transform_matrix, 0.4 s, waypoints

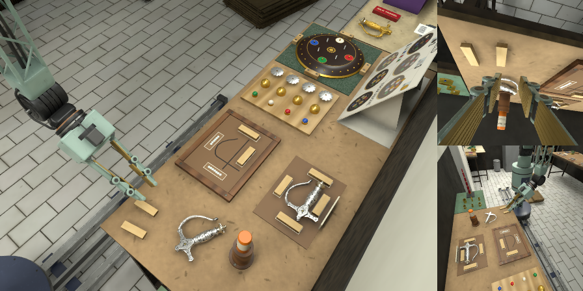R 629 -386 860, 10 -76 -64, 99 11 2, 38. Base. Camera 424 -815 1666, 45 35 -82, 62 -79 0
matrix: -0.060 0.993 0.099 0.629 0.637 0.114 -0.762 -0.386 -0.769 0.017 -0.639 0.860; gripper: 0.038
base: 0.000 0.000 0.000

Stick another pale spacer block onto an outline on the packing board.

matrix: -0.061 0.995 0.077 0.603 0.638 0.098 -0.764 -0.381 -0.768 0.002 -0.641 0.850
